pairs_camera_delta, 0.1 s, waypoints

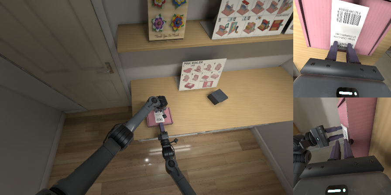R 119 223 800, -13 -79 60, 2 60 80, 14. L 104 119 869, -1 42 91, -99 11 -6, 30. Base. Head 0 63. Camera 911, 0 -45 -89

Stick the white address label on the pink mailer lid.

R: position x=+1 y=+0 z=-1 rotation rx=+0.0 ry=-0.1 rz=+0.0 | L: position x=+0 y=+3 z=+3 rotation rx=+0.1 ry=+0.5 rz=-0.4 | base forward=+0 left=+0 turn_left=+0.0 | head pan=-0.5 tilt=+0.1
